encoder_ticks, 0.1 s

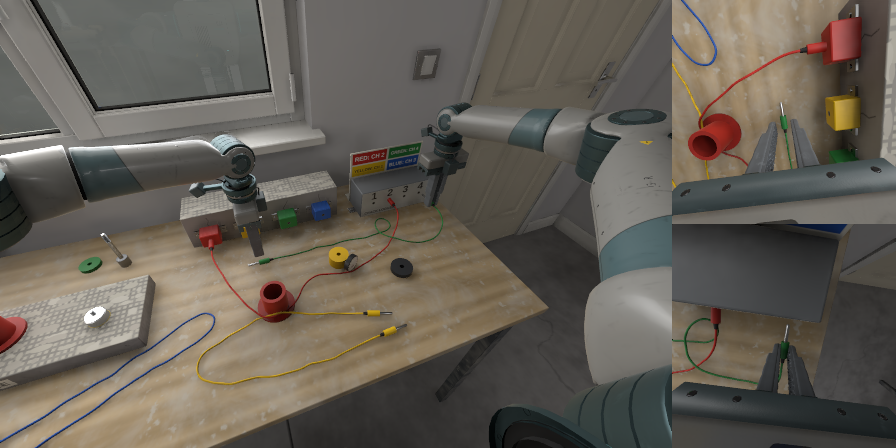R joints 96 55 -111 68 100 -76 11, 674 -545 58, 0 0 -100, 0 -100 0, 12. L joints 94 11 -105 80 97 -77 158, 655 -3 65, 0 0 -100, 100 0 0, 24. Torso joints 639. Base. Camera 134 -31 590, 69 -25 -68, -34 -94 0
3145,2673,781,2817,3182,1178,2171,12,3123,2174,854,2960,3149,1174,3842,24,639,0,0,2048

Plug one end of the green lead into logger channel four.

3138,2655,784,2793,3186,1179,2165,0,3122,2174,854,2960,3149,1175,3841,24,640,0,0,2048
